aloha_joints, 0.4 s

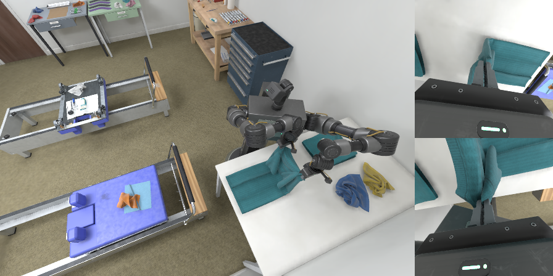R joints 123 -11 -76 119 -70 34 22, 232 79 1070, -13 4 -99, 49 -87 -10, 4. L joints 130 30 -105 123 -76 32 32, 427 192 1070, 0 0 -100, 49 -87 0, 4. Torso joints 677. Base. Camera 879 -304 2081, -53 -10 -84, -16 99 -2
[2.269, 0.516, -1.833, 2.141, -1.320, 0.554, 0.561, 0.04, 2.145, -0.194, -1.332, 2.073, -1.221, 0.597, 0.380, 0.04, 0.677, 0.000, 0.000, 0.000]

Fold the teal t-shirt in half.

[2.281, 0.558, -1.840, 2.175, -1.325, 0.562, 0.584, 0.04, 2.150, -0.218, -1.338, 2.043, -1.218, 0.605, 0.342, 0.03, 0.676, 0.000, 0.000, -0.022]
